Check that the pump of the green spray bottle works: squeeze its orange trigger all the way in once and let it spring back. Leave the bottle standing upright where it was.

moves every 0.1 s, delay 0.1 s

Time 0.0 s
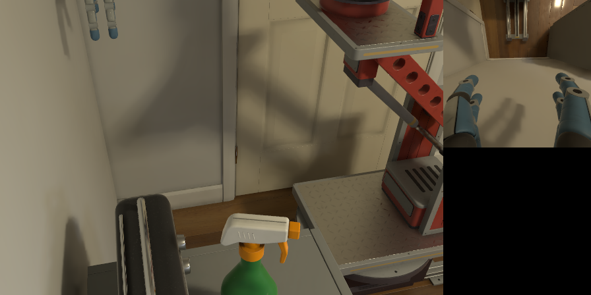C539 R436598488500600500521500402126t518426647i518574647m482574647r482426647e507475502

hold
R507503489499498504500t500504500i500496500m500496500r500504500
R518507471498495510500t500507500i500493500m500493500r500507500
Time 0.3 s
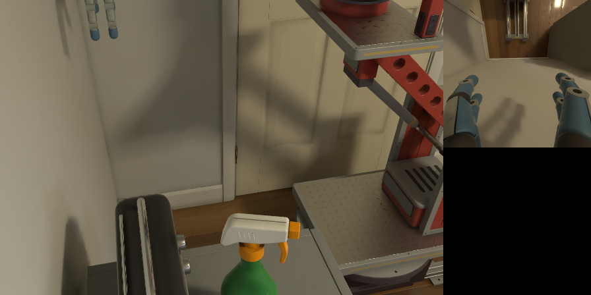C539 R436598488500600500521500402126t518426647i518574647m482574647r482426647e507475502

R528509457497492514500t500510500i500490500m500490500r500510500
R531511454496491515500t500506500i500498500m500498500r500502500
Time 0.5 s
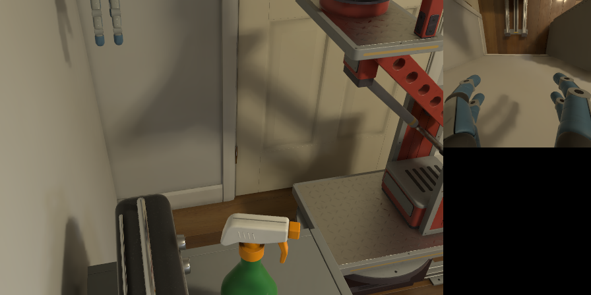C539 R441600478489599497527501404118t518433647i518567647m482567647r482433647e512471497

R531511455495491515500t500509502i500486503m500486503r500514503
R531511454494491515500t500496500i500500499m500500499r500500499
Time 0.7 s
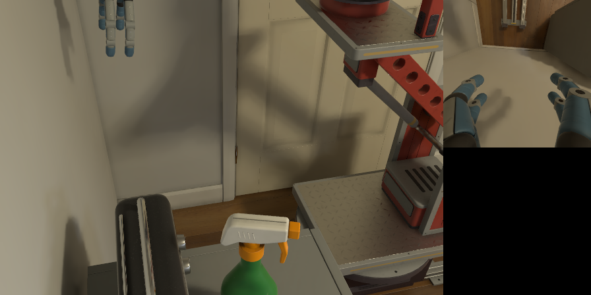C539 R447602469479598493533501406112t518437647i518564648m482564648r482436648e516468493

R531511454492490515500t500499499i500498499m500498499r500502499
R531511455491489515500t500500499i500502498m500502498r500498498
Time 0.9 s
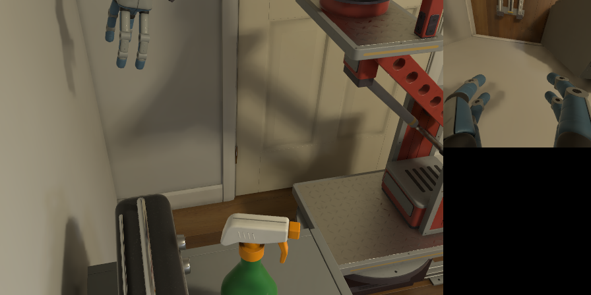C539 R453605459469594487539500408111t518435647i518561647m482561647r482439647e520467489

R531511457490489514500
R531511456490488513500t500514502i500479502m500479502r500521502
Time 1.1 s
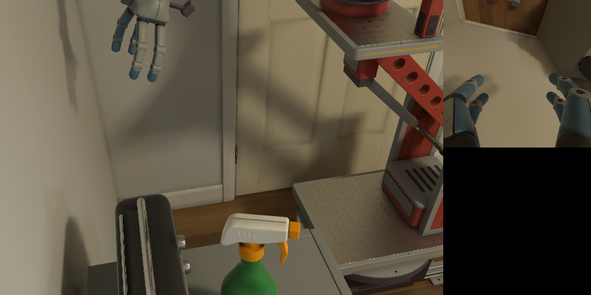C539 R459607451461590479546499411108t518438647i518561647m482561647r482439647e522467485

R532511454488488511500t500501500i500499500m500499500r500501500
R530511457488488511500i500503499m500503499r500497499
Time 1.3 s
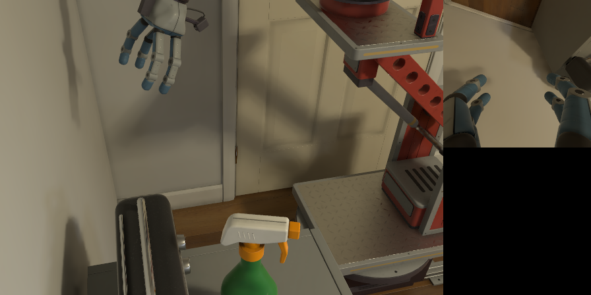C539 R463608444457586471552497415094t518444648i518553648m482553648r482447648e522468483

R529511458487488510500
R528511459487487510500i500505499m500505499r500495499
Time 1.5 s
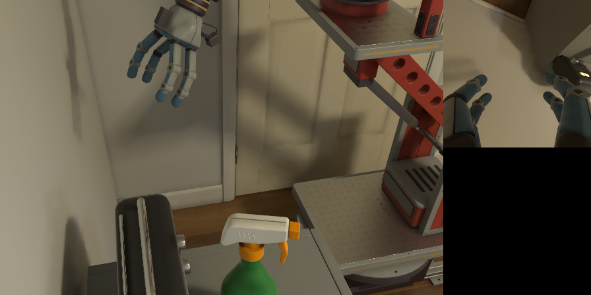C539 R469610435454580461559495419102t518440647i518558647m482558647r482442647e523470478

R528510459486487509500
R527510460486487509500
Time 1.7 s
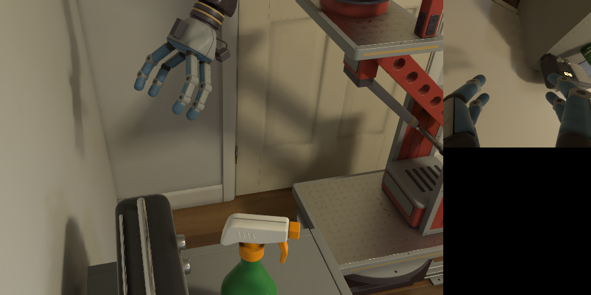C539 R475612426453573450566492426106t518439647i518560647m482561647r482439647e522473472

R527511460486487509500
R527511460486487509500
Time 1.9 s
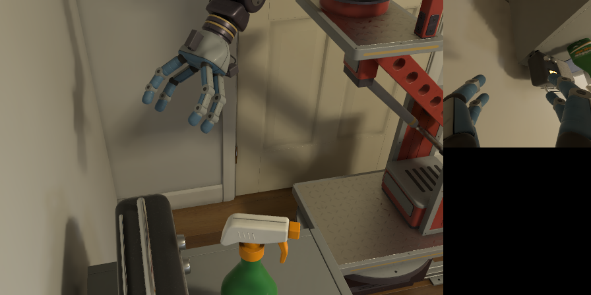C539 R482614416454563437575489434106t518439647i518561647m482561647r482439647e519481463

R527510460486487509500
R527510461486487509500
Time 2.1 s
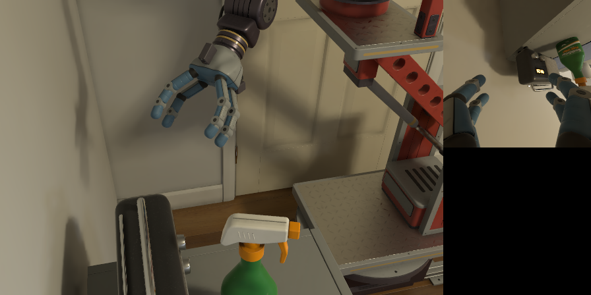C539 R487616407456553428581488442106t518439647i518561647m482561647r482439647e518488456

R526510461486487509500
R527511461486487509500
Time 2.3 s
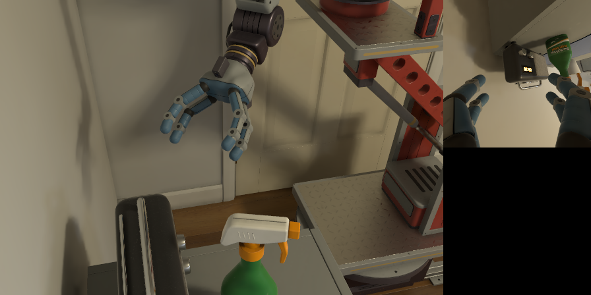C539 R493617399460544420586488451106t518439647i518561647m482561647r482439647e518496449

R526510461486488510500
R526511462486488509500
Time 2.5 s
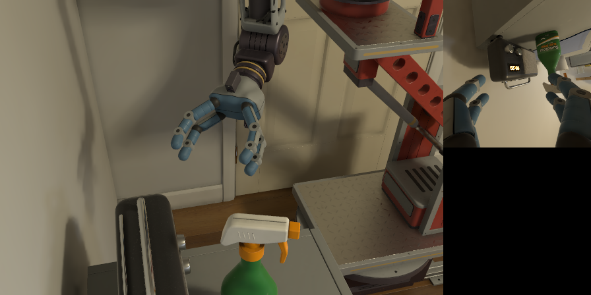C539 R498619391465533413591490459106t518439647i518561647m482561647r482439647e518504443

R526510463486488509500
R526511463485488509500
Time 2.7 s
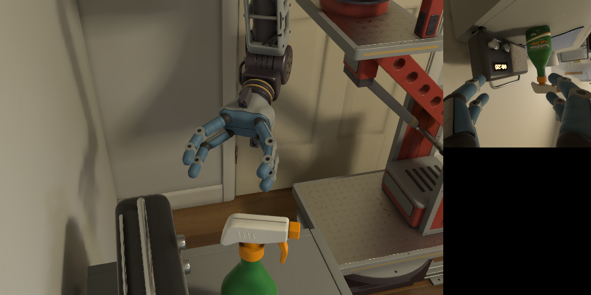C539 R502620385469525408594492466106t518439647i518561647m482561647r482439647e519508440

R526510462485489510500
R525511463485490509500
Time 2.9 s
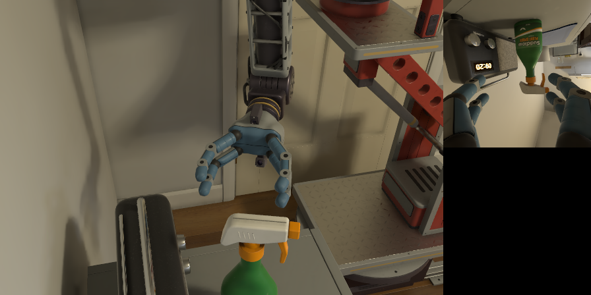C539 R508622378475514404596495474106t518439647i518561647m482561647r482439647e520517434

R520507473489492507500
R510504487
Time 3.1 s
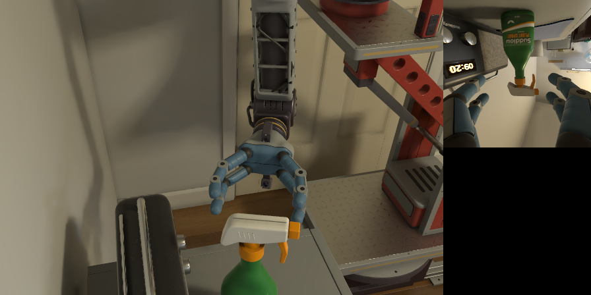C539 R513624370481503402598499481106t518439647i518561647m482561647r482439647e522526429

R502500497498499501500
hold
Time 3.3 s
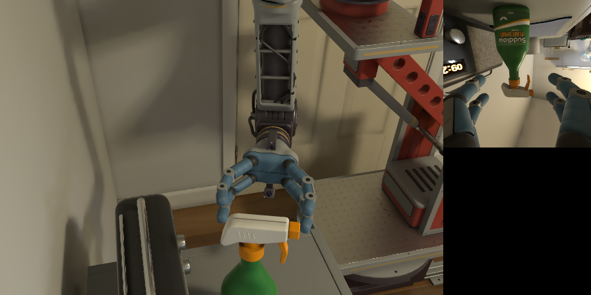C539 R514624368483500401599500483106t518439647i518561647m482561647r482439647e524530427

hold
R497501484t500503500i500498500m500498500r500502500
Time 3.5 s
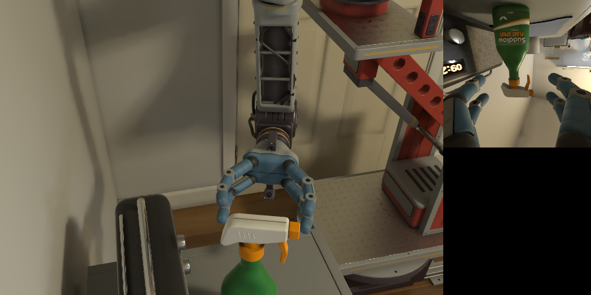C539 R514624368483500401599500483106t518439647i518561647m482561647r482439647e524530427

R495502467t500506500i500495500m500495500r500505500
R495502459i500495500m500495500r500505500
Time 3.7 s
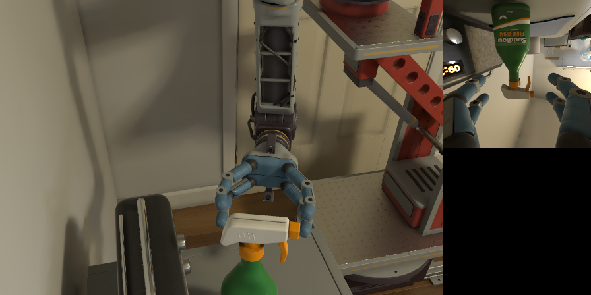C539 R513624362483500401599500483102t518441647i518559647m482559647r482441647e525531426

R496502465501500500500i500495500m500495500r500505500
R496502472i500496500m500496500r500504500
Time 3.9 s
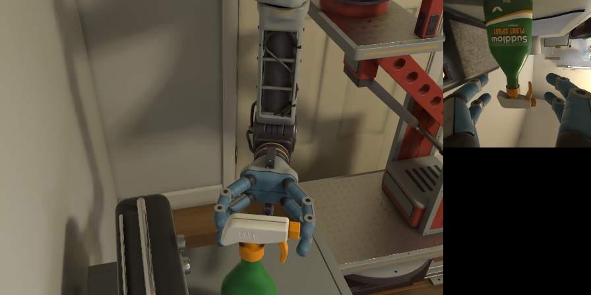C539 R512625355483500401599500483096t518444647i518556646m482556646r482444646e528531425

R497501479t500501500
R498500486t500502500
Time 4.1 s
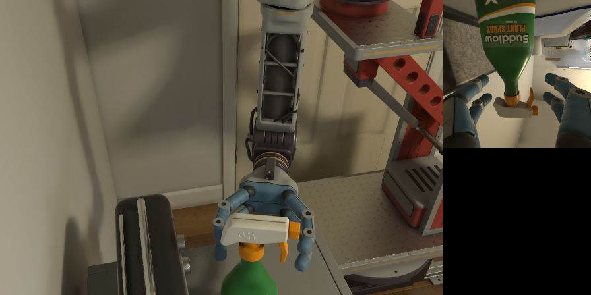C539 R512625351483500401599500483094t518445647i518554646m482554646r482446646e529532424

R499499491t500501500i500494501m500494501r500506501
R499499495t500507500i500487500m500487500r500514500
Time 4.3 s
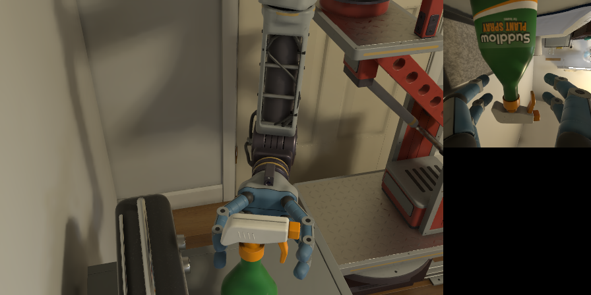C539 R512625348483500401599500483091t518446647i518553647m482553647r482447647e530532424

Rt500501500i500501500m500501500r500499500
hold
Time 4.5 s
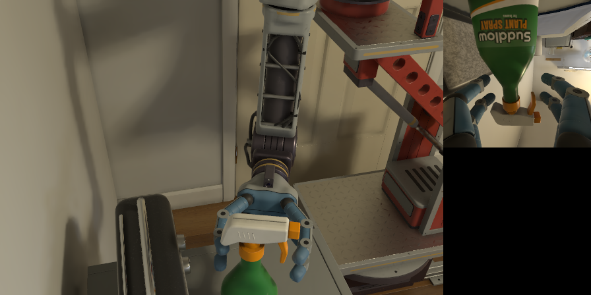C539 R511625348483500401599500483081t518449647i518546647m482546647r482455647e530532423

Rr500492500
Ri500503500m500503500
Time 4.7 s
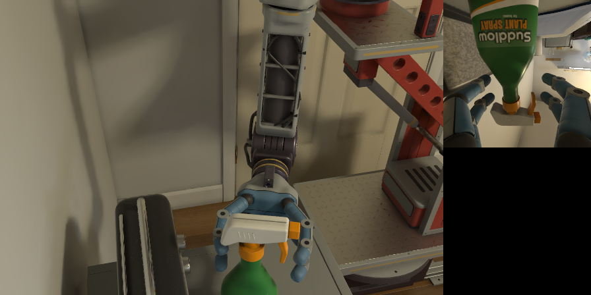C539 R511625348483500401599500483088t518448647i518552647m482552647r482449647e530532423

Rt500503500i500495500m500495500r500504500
Rt500507500i500495500m500495500
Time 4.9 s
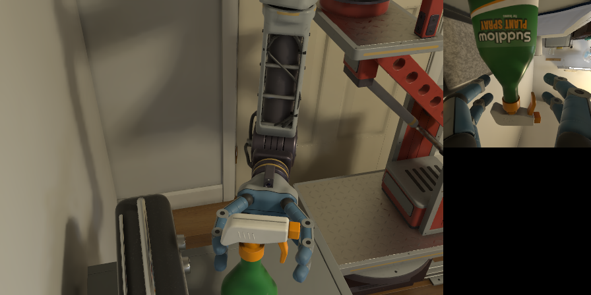C539 R511625348483500401599500483089t518447647i518552647m482552647r482448647e530532423

hold
Rt500503500i500495500m500495500r500505500
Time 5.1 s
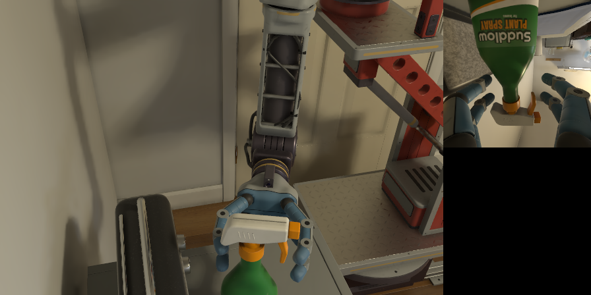C539 R511625348483500401599500483082t518452647i518549647m482549647r482451647e530532423

Ri500495500m500495500r500505500
Ri500495500m500495500
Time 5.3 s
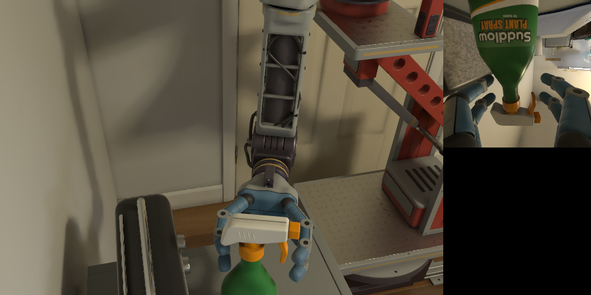C539 R511625348483500401599500483077t518453647i518546647m482546647r482454647e530532423

Rt500502500i500495500m500495500r500505500
Rt500503500i500495500m500495500r500505500
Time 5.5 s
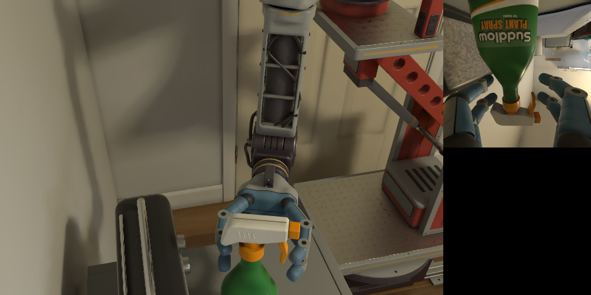C539 R511625348483500401599500483075t518453647i518543647m482543647r482456647e530532423

Rt500503500i500495500m500495500r500505500
Rt500504500i500495500m500495500r500505500
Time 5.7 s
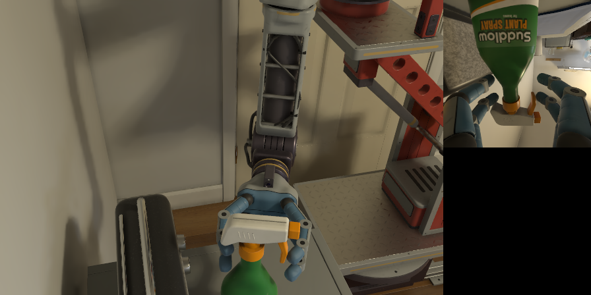C539 R511625348483500401599500483071t518455647i518541647m482541647r482458647e530532423

Rt500504500i500495500m500495500r500505500
Rt500504500i500495500m500500499r500505500
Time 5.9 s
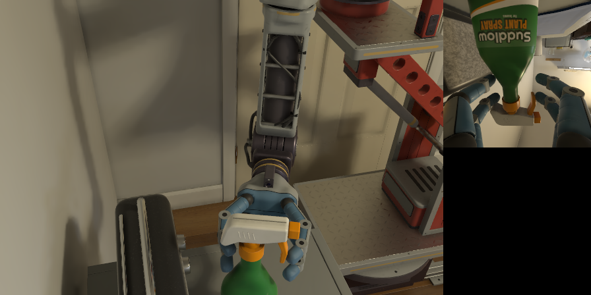C539 R511625348483500401599500483066t518457647i518539647m482540647r482461647e530532423

Rt500505500i500495500m500501500r500505500
Rt500505500i500495500r500505500
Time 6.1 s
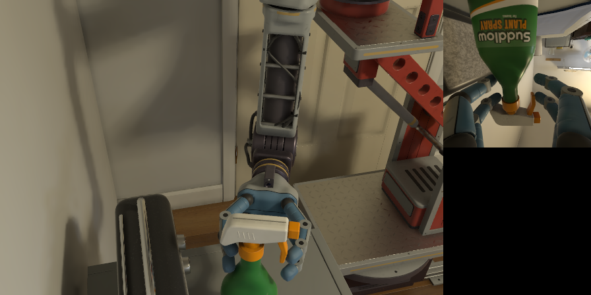C539 R511625348483500401599500483060t518460647i518535647m482540646r482464647e530532423

Rt500500499i500495500r500505500
Ri500495500r500500499
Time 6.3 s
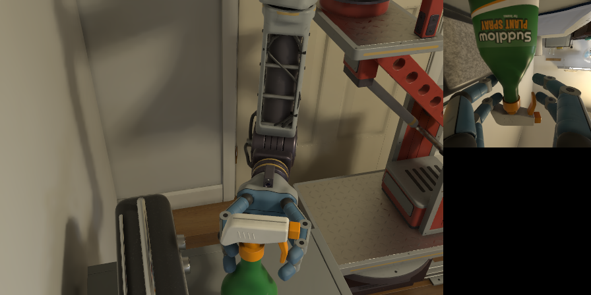C539 R511625348483500401599500483055t518461647i518532647m482541647r482466647e530532423

Ri500495500r500499500
Ri500495500
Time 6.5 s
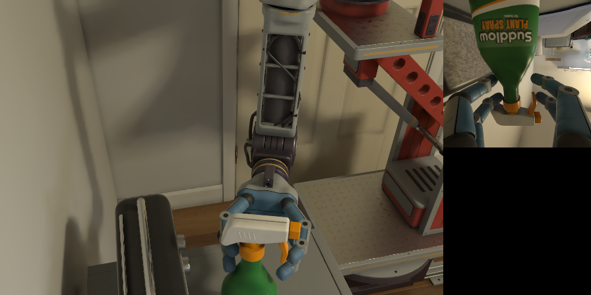C539 R511625348483500401599500483054t518460646i518530647m482541647r482465647e530532423

Ri500495500
Ri500495500
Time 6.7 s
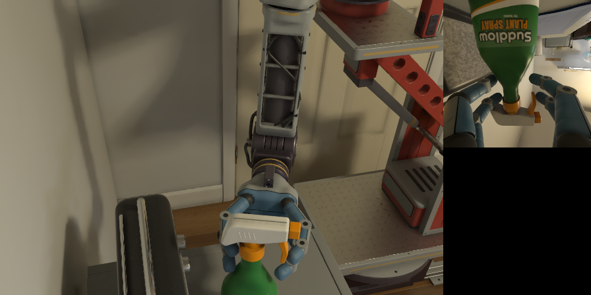C539 R511625348483500401599500483051t518460646i518527647m482541647r482464647e530532423

Ri500495500
Ri500495500
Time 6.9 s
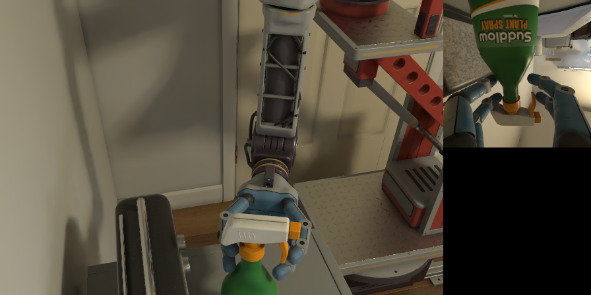C539 R511625348483500401599500483048t518460646i518524647m482541647r482464647e530532423

Ri500495500
Ri500495500
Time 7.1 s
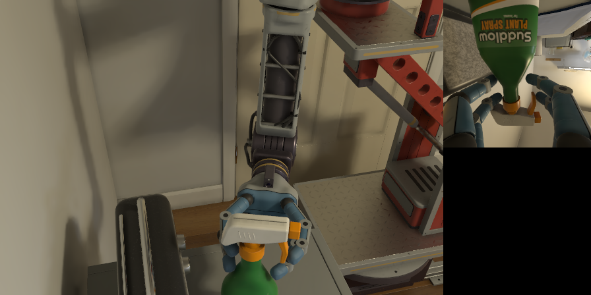C539 R511625348483500401599500483046t518460646i518522647m482541647r482464647e530532423

Ri500495500
Ri500495500
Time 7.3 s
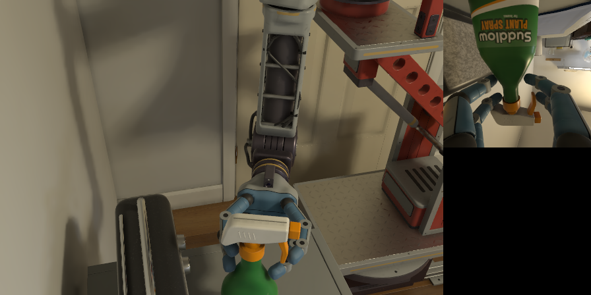C539 R511625348483500401599500483043t518460646i518518647m482541647r482464647e530532423

Ri500494500
Ri500494500
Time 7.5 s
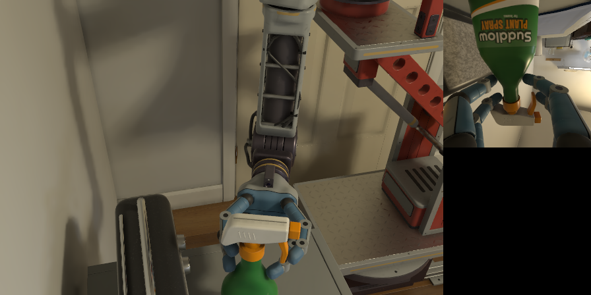C539 R511625348483500401599500483040t518460646i518516647m482541647r482464647e530532423

Rt500506500i500492497m500492499r500508499
Rt500519497i500476487m500473494r500527492
Rt500531492i500462475m500457486r500543483
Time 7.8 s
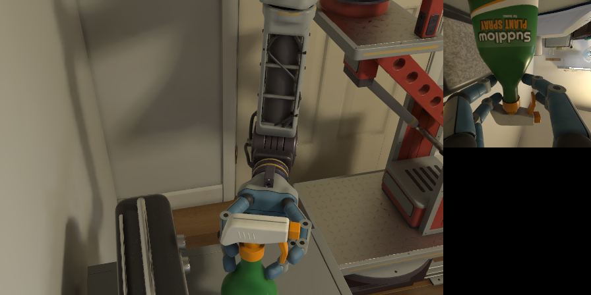C539 R511625348483500401599500483037t518461646i518514647m482539647r482465647e530532423

Rt500534489i500458471m500454482r500547479
Ri500457470m500465486
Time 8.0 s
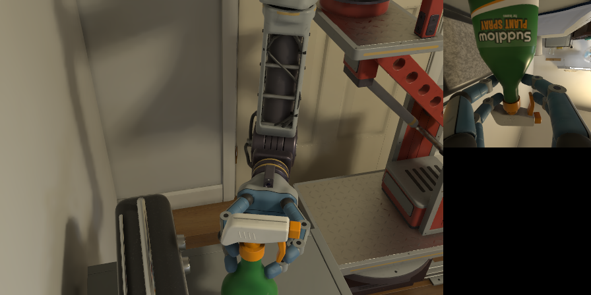C539 R511625348483501401599500483034t518465646i518514646m482526645r482469646e530532423

Ri500458471m500472489
Ri500458472
hold
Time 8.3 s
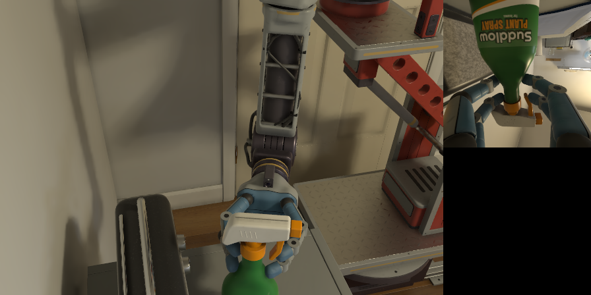C539 R511625348483501401599500483034t518465646i518514646m482527645r482470646e530532423

hold
Rt500516496i500476489m500484496r500524493
Rt500499500i500499500m500499500r500500501
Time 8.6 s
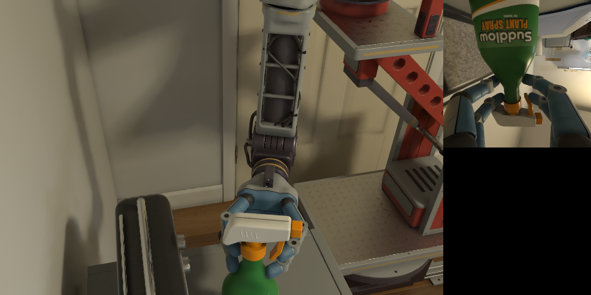C539 R511625348483501401599500483034t518465646i518515646m482527645r482470646e530532423

Ri500500501m500501500r500499500
Ri500501500
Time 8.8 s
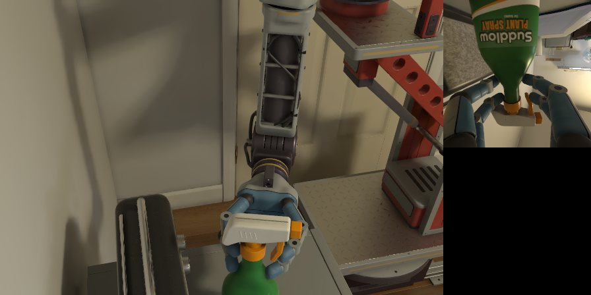C539 R511625348483501401599500483037t517463646i518515647m482531646r482467647e530532423

Rt500501500m500495499r500502499
Rt500501500
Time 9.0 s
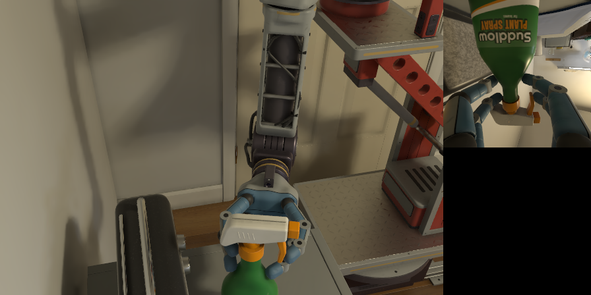C539 R511625348483500401599500483039t518461646i518516647m482536646r482465647e530532423

Rt500497500i500505500m500496499r500499500
Rt501493500i500512500m500501500r500495500
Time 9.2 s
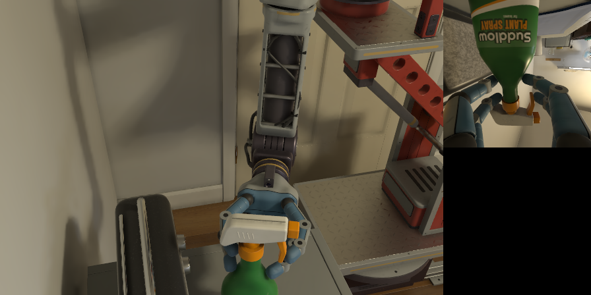C539 R511625348483500401599500483041t517460646i518517647m482537646r482464646e530532423

Rt501488500i500518500m500506500r500490500
Rt501485500i500522500m500511500r500487499
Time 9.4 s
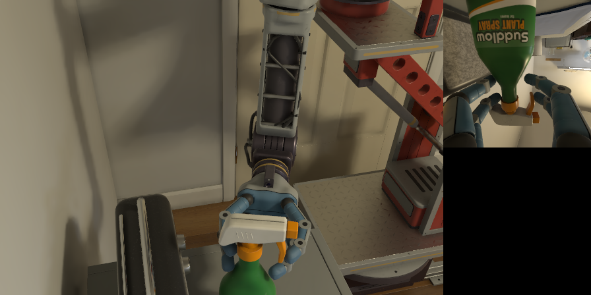C539 R511625348483500401599500483056t518454646i518526647m482538646r482460647e530532423

Ri500523500m500515500r500487500
Rt500491500i500522500m500513500r500489500
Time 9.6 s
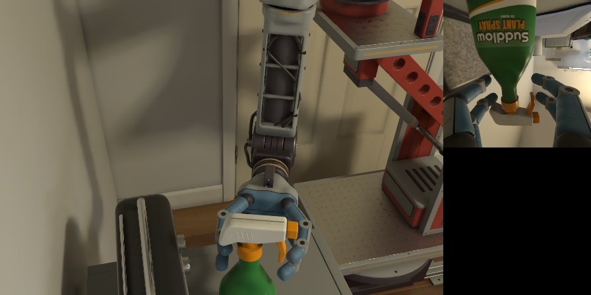C539 R511625348483500401599500483079t518445646i518539647m482546646r482451646e530532423

Rt500492500i500519499m500512500r500490500
Rt500489500i500515499m500511500r500490500
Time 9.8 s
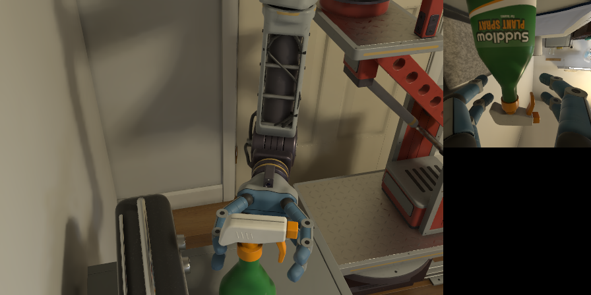C539 R511625348483500401599500483096t518440646i518552647m482554646r482445647e530532423

Rt500491500i500511499m500509500r500492500
Rt500496500i500506500
